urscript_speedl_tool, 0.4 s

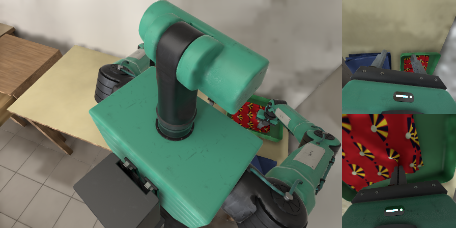R 583 982 568, 0 100 0, 88 0 -47, 2. L 251 776 591, 4 100 8, 50 -9 86, 70. Base. Camera 1006, 3 84 55, 100 -4 0

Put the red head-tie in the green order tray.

speedl(in_tool([0.011, 0.010, 0.002, 0.00, 0.00, 0.00]), a=5) # right
rq_move(252) # right
speedl(in_tool([0.000, 0.000, 0.000, 0.00, 0.00, 0.00]), a=5) # left
rq_move(92) # left
set_base([0.000, 0.000, 0.000])
